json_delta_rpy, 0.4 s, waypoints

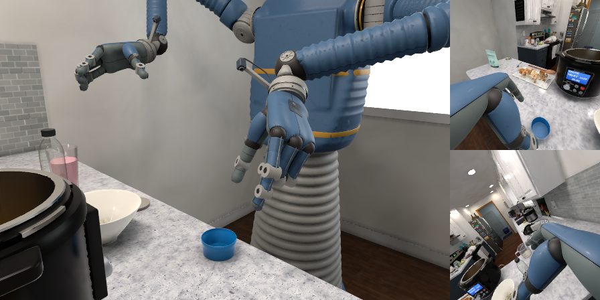R 718 -276 1274, 51 73 -46, 82 -57 2, 154, tips 26 -17 196, 37 167 199, 7 168 200, -22 168 194. L 739 291 1061, 40 -25 -88, -54 -84 0, 75, tips 26 -6 197, 26 -144 199, 11 -70 119, -19 -65 106. Camera 1221 672 1306, -70 -66 -27, -68 73 0

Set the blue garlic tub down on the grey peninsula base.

{"done": true}
